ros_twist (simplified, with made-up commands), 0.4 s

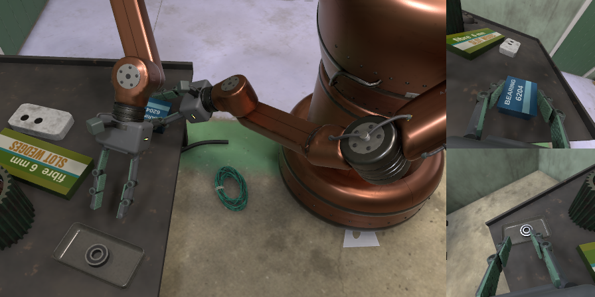R 685 -418 131, 68 8 -73, 12 -99 0, 50. L 369 -533 59, 15 -86 -48, -97 -23 11, 80. Camera 951 -13 861, -54 -29 -79, -47 88 0

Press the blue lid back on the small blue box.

right_twist: {linear: {x: -0.001, y: -0.001, z: 0.000}, angular: {x: 0.00, y: 0.00, z: 0.00}}
right_gripper: {position: 0.050}
left_twist: {linear: {x: -0.010, y: -0.004, z: -0.013}, angular: {x: 0.01, y: -0.02, z: 0.00}}
left_gripper: {position: 0.077}
